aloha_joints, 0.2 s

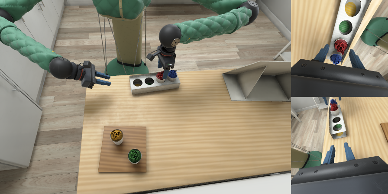R joints 75 30 -83 98 -58 56 -61, 711 129 103, -32 75 -57, 92 40 0, 30. L joints 66 72 -66 125 85 -95 -11, 605 385 121, 0 0 -100, -89 -46 0, 65. Torso joints 657. Camera 1150 371 724, -53 -6 -85, -19 98 5
[1.158, 1.262, -1.146, 2.190, 1.482, -1.660, -0.199, 0.59, 1.301, 0.516, -1.451, 1.704, -1.016, 0.972, -1.062, 0.27, 0.657]

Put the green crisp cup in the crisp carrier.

[1.199, 1.194, -1.124, 2.106, 1.500, -1.719, -0.219, 0.59, 1.300, 0.515, -1.451, 1.702, -1.015, 0.973, -1.063, 0.27, 0.657]
